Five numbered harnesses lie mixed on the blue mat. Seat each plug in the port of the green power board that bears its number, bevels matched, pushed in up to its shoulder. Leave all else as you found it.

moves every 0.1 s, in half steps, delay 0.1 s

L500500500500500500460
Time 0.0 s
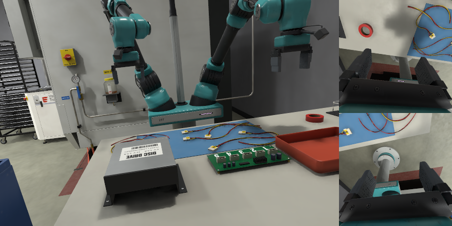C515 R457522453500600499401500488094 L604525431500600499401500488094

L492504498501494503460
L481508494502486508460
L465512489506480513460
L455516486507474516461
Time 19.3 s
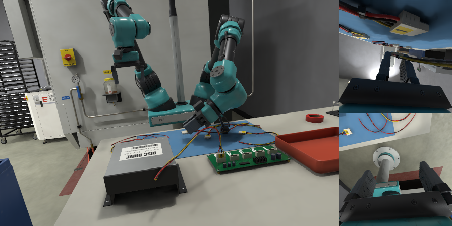C515 R457522453500600499401500488094 L510565421418557498499494400022

L522474482479522476500
L527482481479522476500
L532486477480520475500
L530490476480520475500
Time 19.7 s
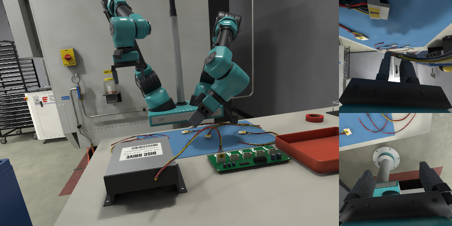C515 R457522453500600499401500488094 L515560417429571500480481404022

L530496476479522476500
L533498475477522475500
L534500473478522474500
L534500473480522475500
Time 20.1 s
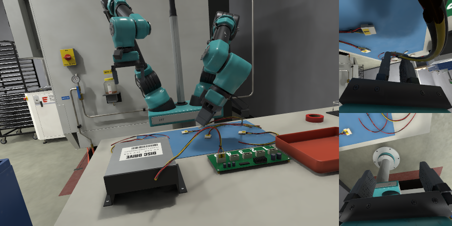C515 R457522453500600499401500488094 L522559412444583498461471413022

L534502473480520475500
L535502474479520476500
L535504474479522476500
L535504471479522476500
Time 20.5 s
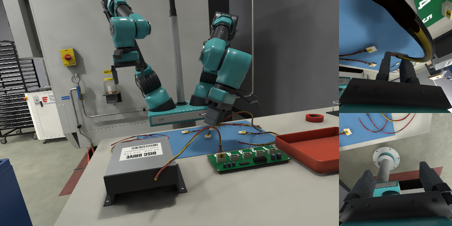C515 R457522453500600499401500488094 L530559406459591493441468425022

L535504471478520474500
L535506471478520474500
L536508470479522476500
L536508470479522476500
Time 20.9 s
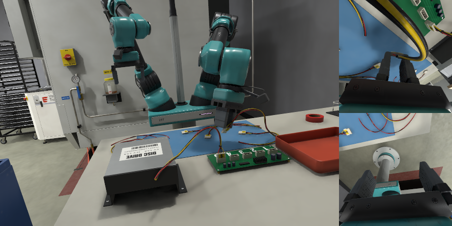C515 R457522453500600499401500488094 L538560400475596484424471442022

L536508470479520476500
L536508470477520475500
L537510468477520475500
L535510467478522474500
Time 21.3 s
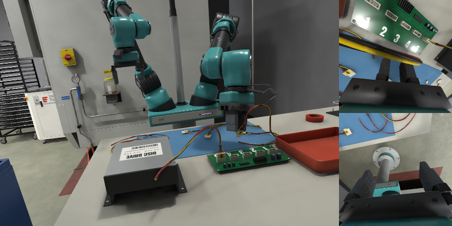C515 R457522453500600499401500488094 L546562393490595471411478459022

L533514466480522475500
L531514465479520476500
L527516465479520476500
L521518468479520476500
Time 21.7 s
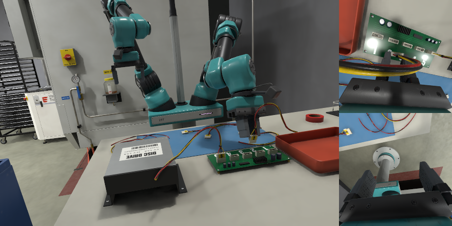C515 R457522453500600499401500488094 L553565385502591458403491477022

L512514475484516484500
L506510485491508492500
L504506493496504495500
hold
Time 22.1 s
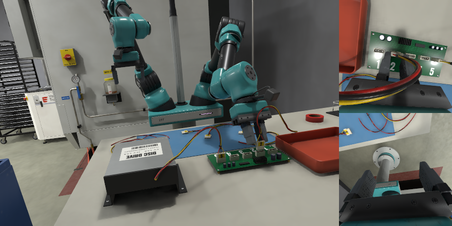C515 R457522453500600499401500488094 L556568381507586449401500487022

L500500500
hold
hold
hold
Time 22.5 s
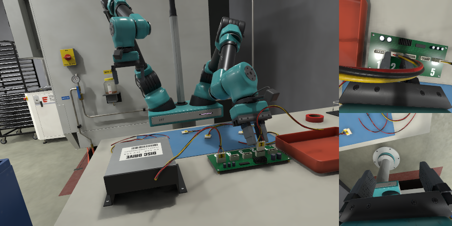C515 R457522453500600499401500488094 L556568381507585449401500488022

hold
L499504502
L500506504
L500506504499500502500
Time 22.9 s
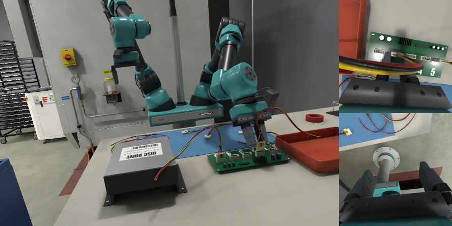C515 R457522453500600499401500488094 L556568381507586449401500488022

L499504502
L500504500
L501504498
L499504497
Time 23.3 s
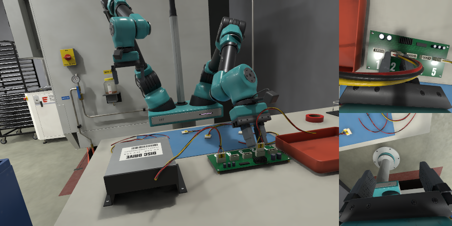C515 R457522453500600499401500488094 L556569381506585448401499488022

L499504497
L499506497
L500506500
L500506500
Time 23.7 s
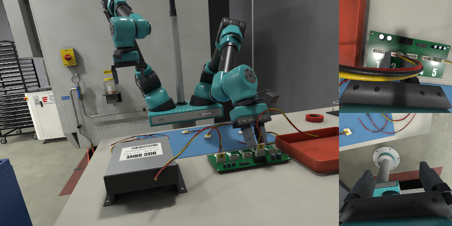C515 R457522453500600499401500488094 L556569381506585448401500488022

hold
hold
L500514500
L500522500
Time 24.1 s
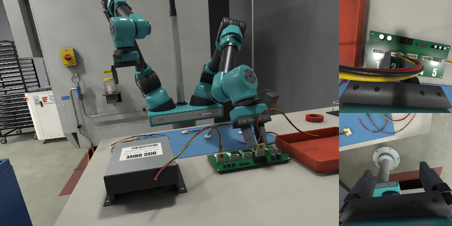C515 R457522453500600499401500488094 L556570381506585448401499488022

L499528502
L501532503
L501534503
L501536503504500500500
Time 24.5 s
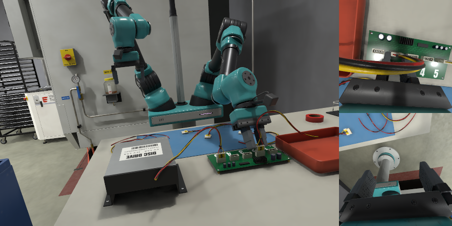C515 R457522453500600499401500488094 L556571381506584446401499488022

L501532503
hold
L501524503
L501516503
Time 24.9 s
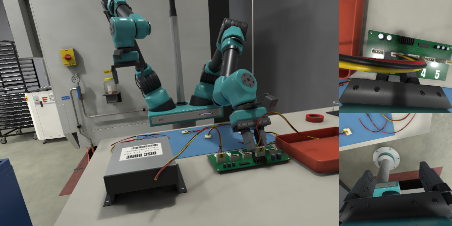C515 R457522453500600499401500488094 L556572381506584446401499488022

L499506502
L499496502
L500494500
L500494500500500500510
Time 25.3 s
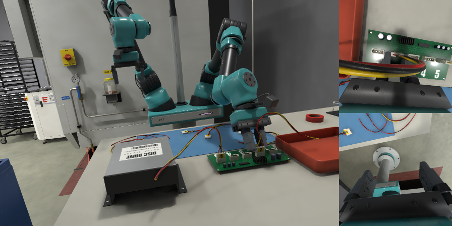C515 R457522453500600499401500488094 L556572381506585448401499488022

L500496500500500500505
hold
L500504500
hold
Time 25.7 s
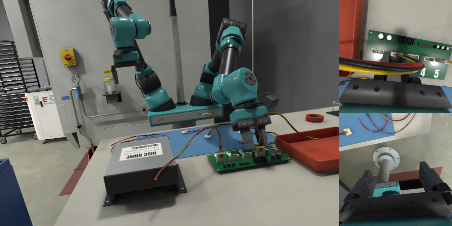C515 R457522453500600499401500488094 L556572381506585448401499488027

hold
hold
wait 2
R508508498500490500460 L499494506
R519518495500480500460 L499486511
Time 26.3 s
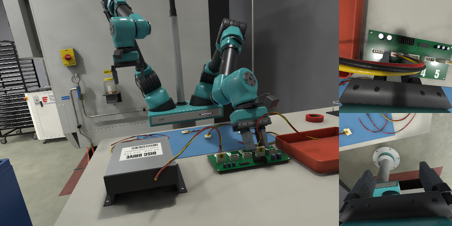C515 R457522453500600499401500487094 L556572381506585448401499488027

R532530493500470500460 L498478520
R538536490500464500460 L498476524
R541538489500462500463 L498482515
R541538489500460500500 L499494506
